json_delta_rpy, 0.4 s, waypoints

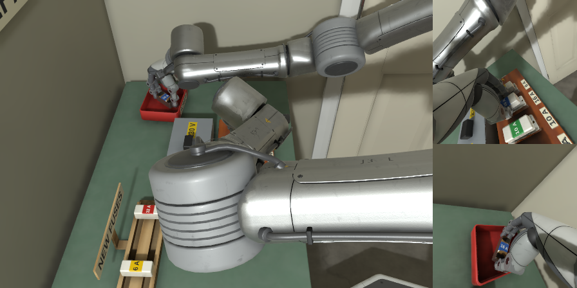R 831 -254 36, 0 0 -100, 90 -44 0, 53, tips 13 14 134, 27 82 135, 9 83 135, -11 47 60. L 552 -114 72, 0 0 -100, -31 95 0, 18, tips 16 -33 134, 25 -67 135, 7 -67 136, -11 -47 60. Base. Camera 365 506 713, 27 -65 -71, -94 -35 -4

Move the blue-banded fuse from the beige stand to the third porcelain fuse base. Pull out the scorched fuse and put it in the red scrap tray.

{"right": {"position": {"x": 0.0, "y": 0.3, "z": -2.7}, "rotation": {"roll": 0.0, "pitch": -0.1, "yaw": 0.0}, "grip": 0.37, "thumb": {"thumb_x": 10.0, "thumb_y": 66.0, "thumb_z": -33.0}, "index": {"index_x": -4.7, "index_y": -33.8, "index_z": -11.0}, "middle": {"middle_x": -3.7, "middle_y": -32.0, "middle_z": -12.2}, "ring": {"ring_x": 0.0, "ring_y": 0.1, "ring_z": 0.0}}, "left": {"position": {"x": -0.8, "y": 0.1, "z": -5.6}, "grip": 0.04, "thumb": {"thumb_x": 1.5, "thumb_y": -27.0, "thumb_z": -10.0}, "index": {"index_x": -1.9, "index_y": 13.3, "index_z": -4.5}, "middle": {"middle_x": -0.8, "middle_y": 14.0, "middle_z": -6.0}, "ring": {"ring_x": 0.0, "ring_y": -0.1, "ring_z": 0.0}}, "base": {"forward": 0.1, "left": -0.3, "turn_left": 0.0}}
